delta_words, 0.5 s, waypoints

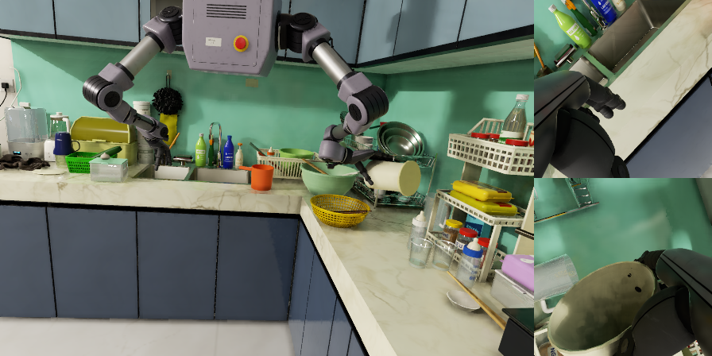R 462 273 1228, 72 63 -28, 66 -53 52, 96, tips 15 -4 125, 27 117 115, 5 113 123, -16 110 120, -40 105 101. L -455 366 1454, 0 100 0, -17 0 -99, 96, tips 15 12 123, 26 -105 124, 5 -106 125, -16 -106 122, -40 -102 103. Base. Camera 1349, 2 26 97, 100 -8 0

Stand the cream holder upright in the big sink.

R right 5 up 5 away 66 tipaway 20 cw 8 tipleft 1 close 7t501544499i505490504m499480502r498491503l500500500 L right 0 B500500500
